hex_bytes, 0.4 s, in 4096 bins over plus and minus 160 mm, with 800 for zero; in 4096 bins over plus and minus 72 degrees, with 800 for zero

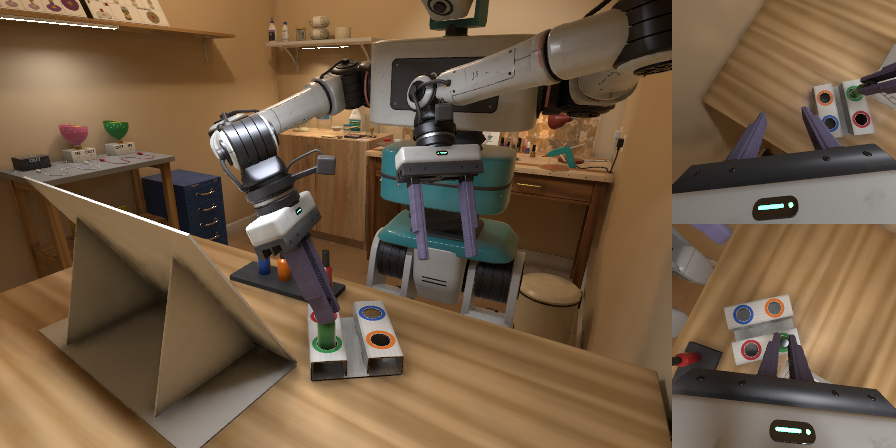R -14 320 494, 39 92 -11, -27 0 -96, 15. L 174 259 565, 6 87 -48, -100 2 -9, 66. Camera 413, 0 35 94, 100 0 0

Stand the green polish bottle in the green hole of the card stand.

7957FF8F27F97FA7FCC7B8008008008008008007C9
